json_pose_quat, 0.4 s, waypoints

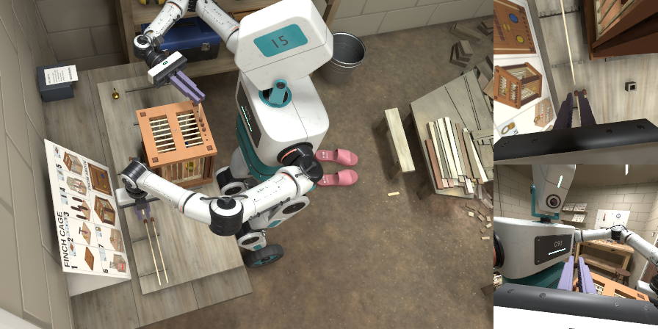R 282 -92 1201, -49 87 -7, 87 49 -1, 11. L 528 137 935, 0 7 -100, -100 1 0, 15. Base. Camera 542 706 2328, -26 -41 -87, -94 32 12
{"right": {"position": [0.282, -0.092, 1.201], "rotation": [0.590, -0.372, -0.629, -0.343], "gripper": 0.011}, "left": {"position": [0.528, 0.137, 0.935], "rotation": [0.025, -0.702, 0.711, 0.025], "gripper": 0.015}, "base": [0.000, 0.000, 0.000]}

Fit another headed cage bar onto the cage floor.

{"right": {"position": [0.282, -0.092, 1.151], "rotation": [0.588, -0.371, -0.631, -0.343], "gripper": 0.000}, "left": {"position": [0.528, 0.136, 0.936], "rotation": [0.025, -0.702, 0.711, 0.023]}}
